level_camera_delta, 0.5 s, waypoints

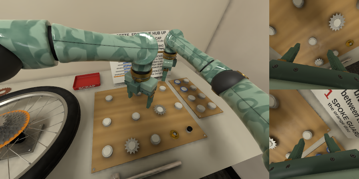R 180 358 506, -1 100 0, 27 0 96, 60. L 19 318 276, -2 100 1, 81 2 -59, 82. Base. Head -14 43. Camera 442, 0 68 73, 100 0 0

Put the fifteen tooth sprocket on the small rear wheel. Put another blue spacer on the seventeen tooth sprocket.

R500500500 L500500500 B499404501
